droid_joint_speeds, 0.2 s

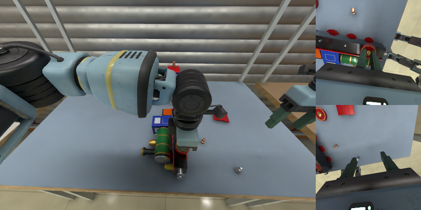R joints 149 70 -101 115 -76 99 -135, 442 -363 179, 0 1 -100, 0 -100 -1, 70. L joints 134 6 -95 102 101 -79 3, 403 -70 107, -1 -8 -100, -100 5 0, 14. Torso joints 323. Base. Camera 223 3 448, 73 3 -69, 4 -100 0

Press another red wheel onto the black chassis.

[0.00, 0.00, 0.00, 0.00, 0.00, 0.00, 0.00, 0.36, -0.03, -0.01, -0.03, -0.02, -0.03, 0.02, -0.01, 1.00, 0.000, 0.000, 0.000, 0.00]
